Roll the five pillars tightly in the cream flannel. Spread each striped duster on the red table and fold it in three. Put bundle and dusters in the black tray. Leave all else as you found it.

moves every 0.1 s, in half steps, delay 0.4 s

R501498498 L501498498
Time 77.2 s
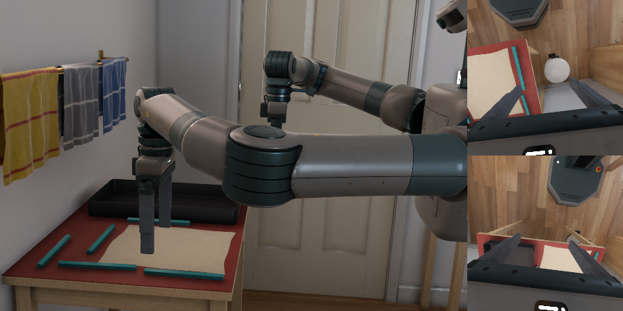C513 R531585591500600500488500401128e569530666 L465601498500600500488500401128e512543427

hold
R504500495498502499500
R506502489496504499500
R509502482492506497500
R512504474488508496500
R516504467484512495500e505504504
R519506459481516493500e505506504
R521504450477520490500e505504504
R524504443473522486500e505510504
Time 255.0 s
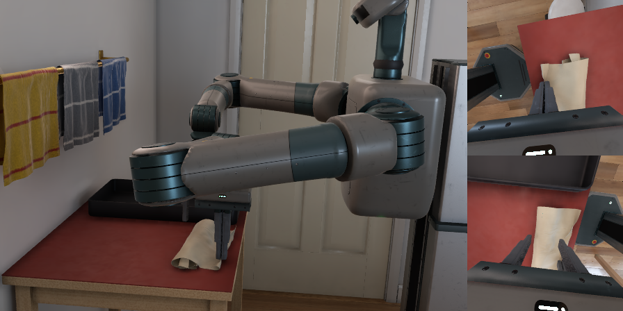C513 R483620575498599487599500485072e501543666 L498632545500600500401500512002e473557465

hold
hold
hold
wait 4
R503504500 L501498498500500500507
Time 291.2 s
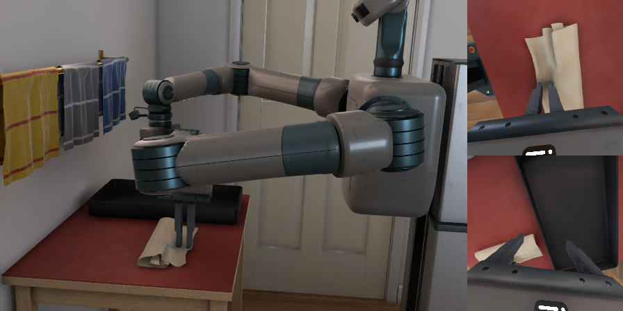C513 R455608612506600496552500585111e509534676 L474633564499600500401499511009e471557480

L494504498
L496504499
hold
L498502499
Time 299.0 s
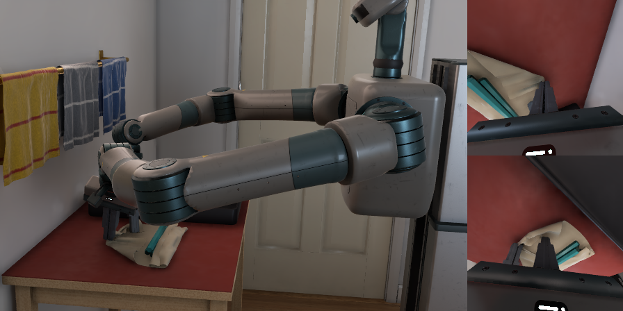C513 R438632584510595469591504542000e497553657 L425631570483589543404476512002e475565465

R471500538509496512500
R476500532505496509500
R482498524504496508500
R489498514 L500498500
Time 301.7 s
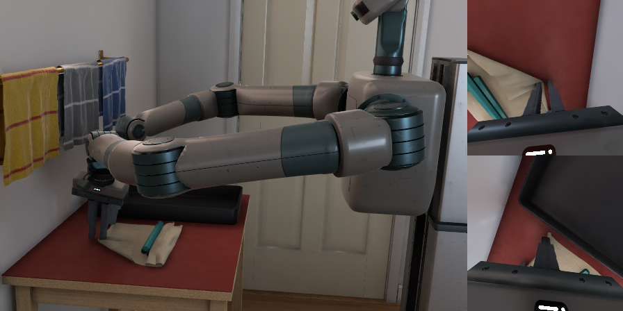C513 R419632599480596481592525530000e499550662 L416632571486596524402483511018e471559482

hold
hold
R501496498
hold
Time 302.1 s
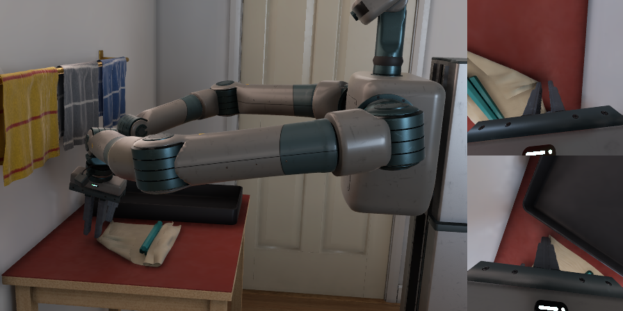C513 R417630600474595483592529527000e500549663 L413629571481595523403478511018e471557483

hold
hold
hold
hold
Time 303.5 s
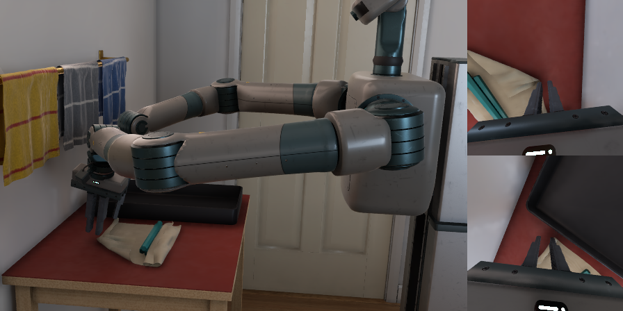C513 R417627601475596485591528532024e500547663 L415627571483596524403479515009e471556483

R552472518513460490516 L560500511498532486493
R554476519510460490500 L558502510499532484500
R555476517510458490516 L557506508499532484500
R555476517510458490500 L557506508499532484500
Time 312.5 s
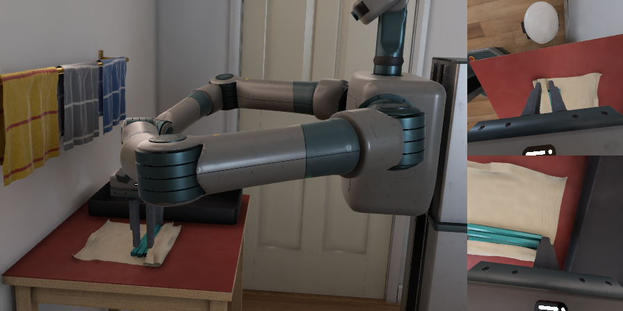C513 R453633593500600500511500599000e499544662 L453621534501599511401500511021e479550446

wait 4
R502488504 L503498502
R505480506500502500500 L502500507
R508474506500516500500 L503502510497500500500
R509476502500530500510 L503502512
R508480496500540500507 L505502514497500500500
R509482492500546500500 L505504514497500500500
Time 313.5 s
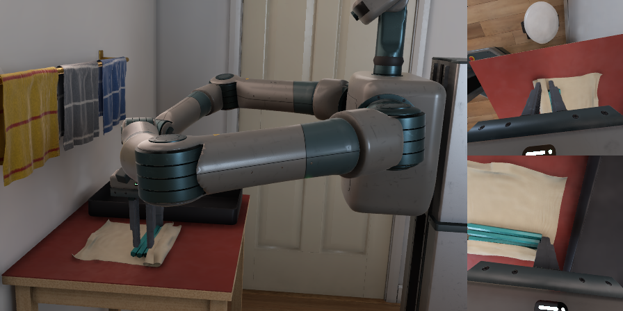C513 R453632594500600500511500599000e499543662 L453621535501599511401500511021e479550447

R509484489500546500500 L505504514
R509484489500548500505e495492491 L505504514497500500500
R509486489500548500500e495492491 L505504514496500502500
R509486489500548500507e495492491 L503504515
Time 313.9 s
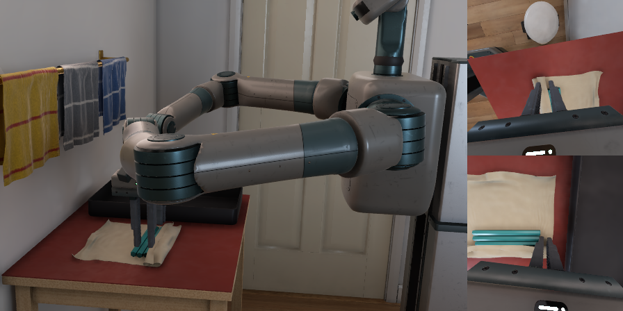C513 R454628594500600500528500596004e500542663 L453621537501600509401500511021e478551449

R510486490500548500500e498490496 L503504515497500500500
R510484490500546500500e498492496 L503504515497500500500
R509484489500546500500 L505502514497500500500
R509484489500546500504 L503502515497500500500
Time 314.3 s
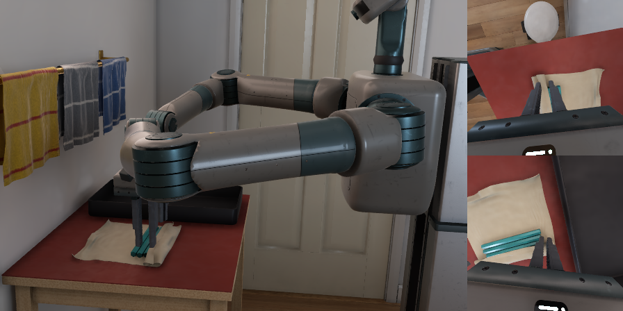C513 R455626592500600500553500585011e499540663 L453622539501600507401500511021e477551452

R509488489500548500500 L503502515497500500500
R507494491500548500500 L503504515497500500500
R506500492500548500500 L505504514496500502500
R505504491500548500500 L505504514
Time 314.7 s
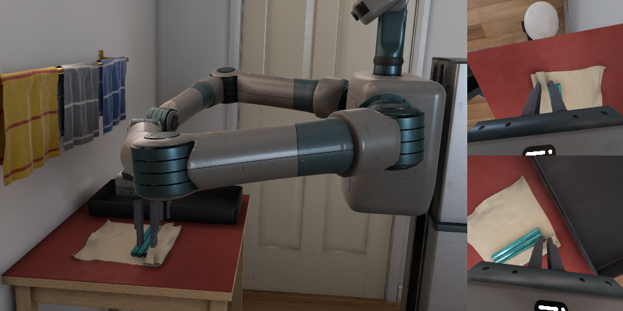C513 R457624590500600500576500565015e499538662 L454623542501600506401500511021e475551456

R505504491500548500500 L505504514497500500500
R505504491500548500503e495504491 L505502514497500500500
R505504491500546500500e493500487 L505504514497500500500
R505506491500546500500 L503504515497500500500
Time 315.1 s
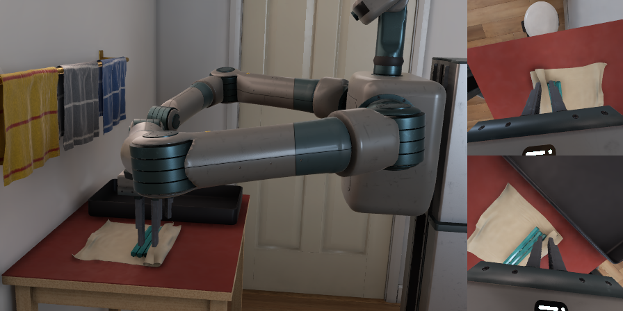C513 R457623589500600500591500542015e499539661 L454624544500600504401500511021e474551459

R506506489500546500500 L503504515497500500500
R505506491500546500500 L505502514497500500500
R505504491500540500500 L504502511
R503502492502530501500 L504502508
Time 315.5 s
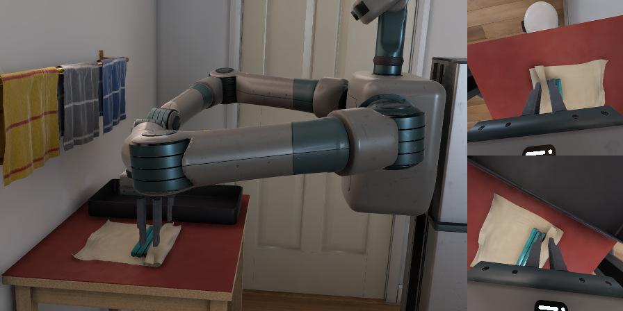C513 R458625587500600500599500516018e498539660 L454625547500600502401500511021e473552463

R502500494502518501500 L504500505
hold
L502498501
R502498501
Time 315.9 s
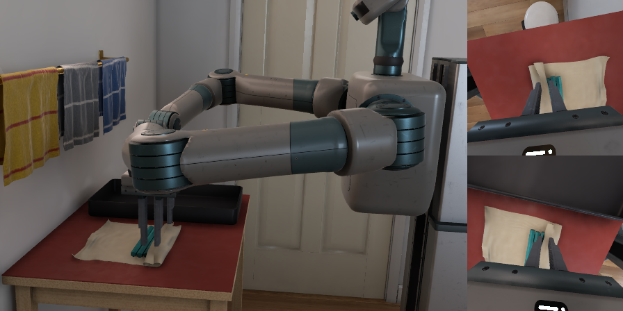C513 R458626586500600500600500492018e497539659 L455626549500600501401500511021e473552465

hold
hold
hold
hold
hold
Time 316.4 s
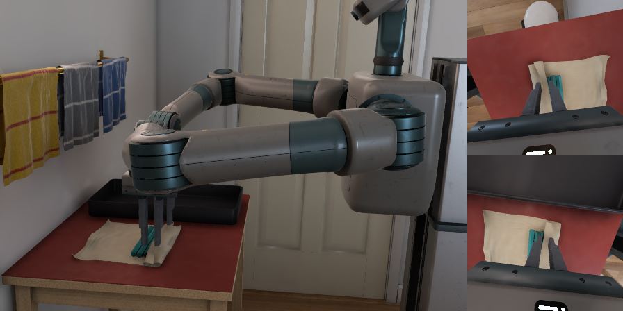C513 R458626585500600500599500488018e497539659 L455626549500600501401500511021e473552466

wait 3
R501502498500500500503 L500502500
R500504500 L500506500
R500510500 L500510500
R500512500 L497514500
R500512500 L497512500499500502500
R500510500 L497510500
L500504500
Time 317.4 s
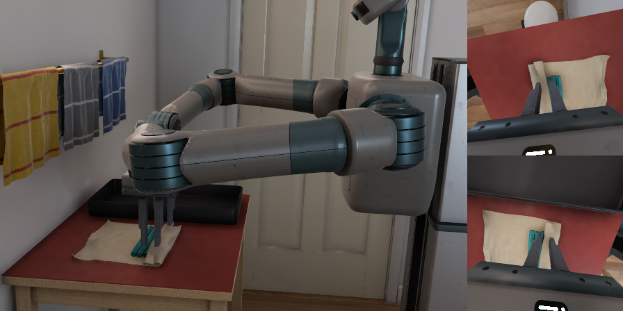C513 R458626585500600500599500489021e497540658 L455626549500600501401500511021e473553466

hold
hold
hold
R503500500
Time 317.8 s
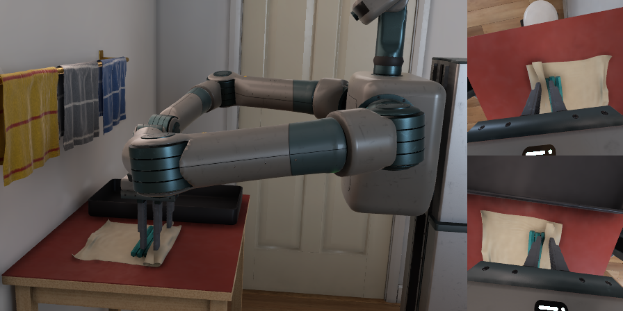C513 R458628586500600500599500489021e497541658 L454629549500600500401500511021e473554466

L501500498
R503502500
R503502500 L503502500
R501504498 L503502500
L503502500
R501502498 L503502500
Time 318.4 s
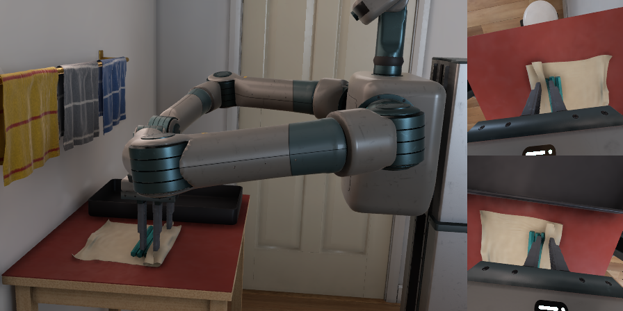C513 R458629586500600500599500489021e497541658 L454629549499600500401499511021e473554466

hold
hold
hold
R503502500500500500495 L503502500500500500496
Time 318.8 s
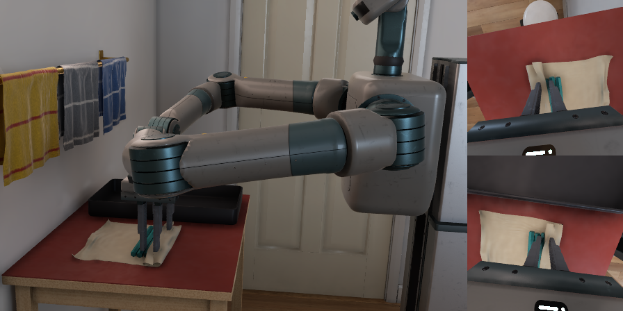C513 R458629585500600500599500489021e497542658 L454629549499600500401499511021e473554466

R506502499
R507502501499500502496 L506500499500500500495
R507500501 L507502498
R507500501500500500496 L508502499500500500496
R508502499 L508502499
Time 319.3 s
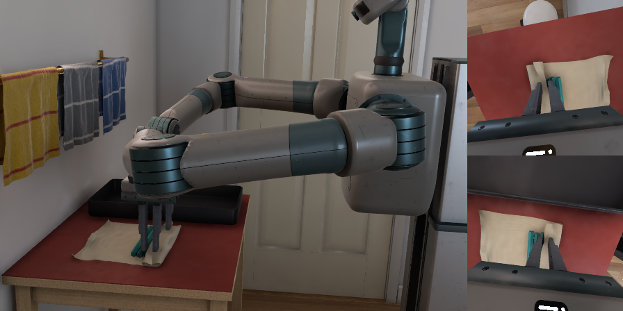C513 R458629585500600500599500489016e497542658 L454630549499600500401499511017e473554466

R508502499500500500495 L508500499500500500495
R511500499 L510502497
R510502500 L510502497
hold
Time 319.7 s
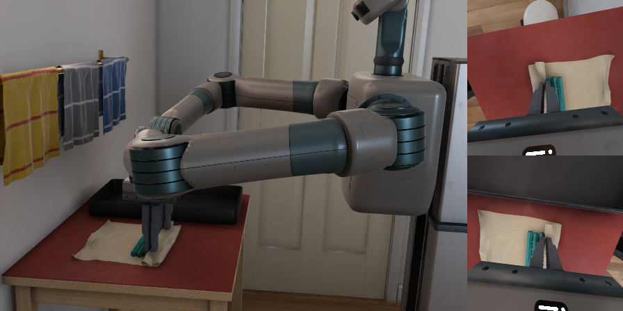C513 R459629585500600500599500489007e497542659 L455630549499600500401499511007e473554466

hold
hold
hold
hold
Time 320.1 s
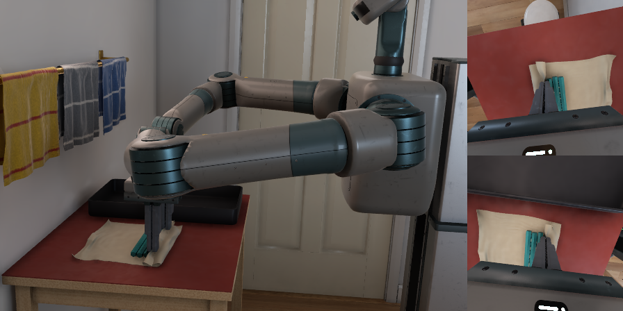C513 R460629585499600500599501489002e497542659 L456630549499600501401499511002e473554466

R506498499 L504498498
R507494501 L506492499
R510488500 L508486499
R511482499 L511480499
R514480498 L514480498
R517480498 L515480497
R518482496 L517482498
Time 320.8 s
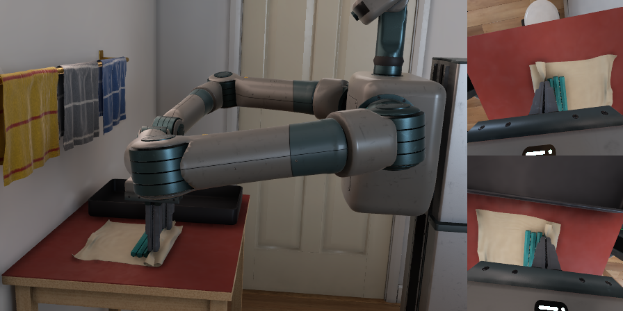C513 R460629585500600500599500489002e497541659 L457629549500600500401499511002e473554465

R520482497 L520482497
R520482497 L520484497
R518482499 L520484497
R517482498 L517482498
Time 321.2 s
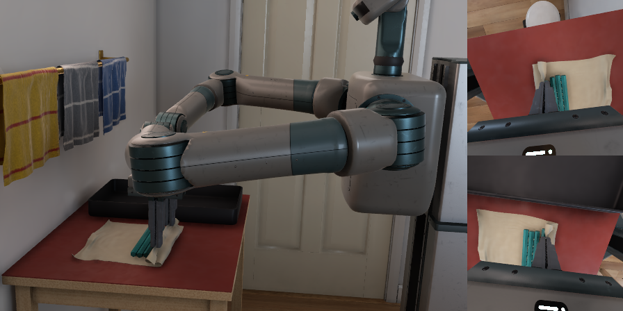C513 R462626585500600500599500489002e498540660 L458626549499600500401499511002e473553465

R514480498 L514480498
R511478499 L511478499
R507478501 L508476499
R503480500 L506478499
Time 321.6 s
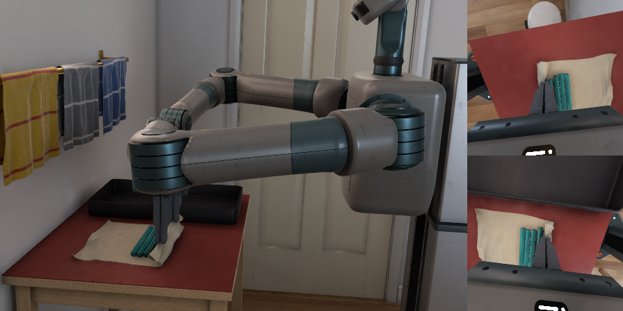C513 R466623585500600500599500489002e499538661 L462623548499600500401499512002e473551464

R501484498 L503482500
R501488498
hold
hold
